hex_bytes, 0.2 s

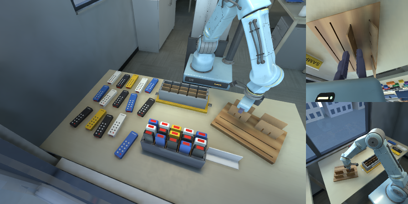R 401 533 411, 0 100 0, 70 1 71, 19. Base. Camera 624, -4 75 66, 100 5 0

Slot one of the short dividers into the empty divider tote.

8077CA88E800800800BC6800800800
